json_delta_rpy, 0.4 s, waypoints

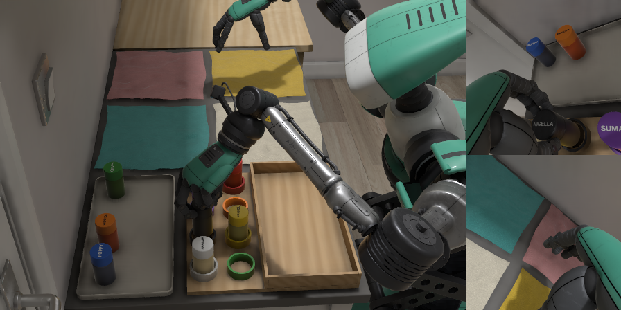R 497 -283 162, 0 0 -100, 100 0 0, 96, tips 15 -12 123, 21 106 124, 4 106 125, -13 107 122, -28 104 102. L 610 214 107, 0 1 -100, -88 -47 0, 30, tips 15 -24 124, 24 -69 125, 6 -70 125, -10 -43 56, -22 -42 51. Base. Camera 617 1008 863, -6 -78 -63, -100 7 1

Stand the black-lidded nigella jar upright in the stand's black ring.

{"right": {"position": {"x": 0.0, "y": 0.1, "z": -0.1}}, "left": {"position": {"x": 0.5, "y": -0.1, "z": -4.2}, "rotation": {"roll": 0.0, "pitch": 0.1, "yaw": 0.0}, "grip": 0.16, "thumb": {"thumb_x": 1.4, "thumb_y": -19.8, "thumb_z": -5.3}, "index": {"index_x": -1.5, "index_y": 11.1, "index_z": -2.7}, "middle": {"middle_x": -0.3, "middle_y": 10.6, "middle_z": -3.7}, "ring": {"ring_x": -0.1, "ring_y": 0.6, "ring_z": 0.3}, "little": {"little_x": 0.6, "little_y": 0.5, "little_z": 0.3}}}
